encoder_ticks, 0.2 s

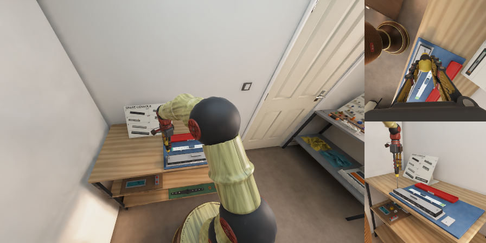R joints -6 5 28 93 0 53 84, 564 55 224, 0 0 -100, 98 21 -1, 30. Torso joints 252. Camera 54 161 900, 69 -28 -67, -38 -93 0
1983,2107,2371,3111,2048,2652,2999,30,252

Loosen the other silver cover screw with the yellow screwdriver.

1980,2113,2371,3106,2049,2650,2672,0,252
